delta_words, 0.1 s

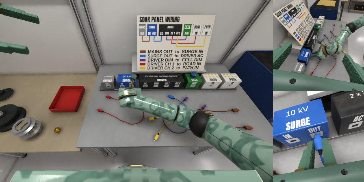R -31 508 412, 2 64 77, 100 0 -2, 17. L -287 132 299, 89 39 23, 16 22 -96, 110. Base. Head 0 52. Camera 564, 0 79 62, 100 0 0

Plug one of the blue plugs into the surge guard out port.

R away 5 tipaway 0 close 17 L right 0 B500500500
